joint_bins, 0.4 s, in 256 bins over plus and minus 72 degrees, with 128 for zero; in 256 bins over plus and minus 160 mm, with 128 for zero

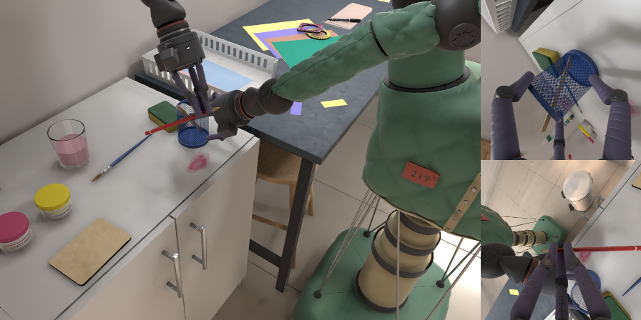R joints 54 25 3 101 18 59 49, 356 -468 192, 15 56 -81, 91 -40 -11, 12. L joints -65 69 61 22 121 11 -49, 263 -562 64, 8 -81 -58, -6 57 -82, 92. Torso joints 245. Camera 872 -52 656, -63 -39 -67, -56 83 5

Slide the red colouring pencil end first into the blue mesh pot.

135 127 126 126 135 148 145 0 128 128 128 128 128 128 128 217 128
